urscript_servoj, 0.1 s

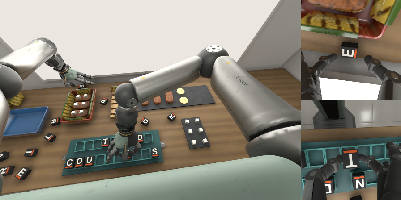R joints 85 6 -100 116 -68 5 108, 260 80 67, -32 15 -93, 0 99 16, 29, tips 0 -24 145, 23 77 145, 0 22 146, -23 78 145. L joints 88 26 -115 32 -61 20 17, 743 394 51, 20 -3 -98, -6 100 -4, 57, tips 0 38 145, 23 -101 131, 0 -36 146, -23 -100 131. Torso joints 772. Base. Camera 129 -8 639, 58 -8 -81, -13 -99 0
servoj([1.4814, 0.1082, -1.7428, 2.0211, -1.1899, 0.0960, 1.8770]) # right
rq_move(197) # right
set_thumb([0.000, -0.024, 0.145]) # right
set_index([0.023, 0.077, 0.145]) # right
set_middle([0.000, 0.022, 0.146]) # right
set_ring([-0.023, 0.078, 0.145]) # right
servoj([1.5414, 0.4553, -2.0132, 0.5601, -1.0670, 0.3514, 0.3053]) # left
rq_move(141) # left
set_thumb([0.000, 0.038, 0.145]) # left
set_index([0.023, -0.101, 0.131]) # left
set_middle([0.000, -0.036, 0.146]) # left
set_ring([-0.023, -0.100, 0.131]) # left
set_torso([0.772])
set_base([0.000, 0.000, 0.0000])

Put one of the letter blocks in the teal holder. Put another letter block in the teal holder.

servoj([1.4753, 0.1084, -1.7477, 2.0171, -1.1872, 0.0896, 1.8756]) # right
rq_move(228) # right
set_thumb([0.000, -0.015, 0.142]) # right
set_index([0.023, 0.077, 0.146]) # right
set_middle([0.000, 0.009, 0.142]) # right
set_ring([-0.023, 0.077, 0.146]) # right
servoj([1.5343, 0.4421, -2.0208, 0.5377, -1.0626, 0.3632, 0.3033]) # left
rq_move(147) # left
set_thumb([0.000, 0.035, 0.145]) # left
set_index([0.023, -0.103, 0.129]) # left
set_middle([0.000, -0.033, 0.146]) # left
set_ring([-0.023, -0.103, 0.128]) # left
set_base([0.000, 0.000, -0.0002])
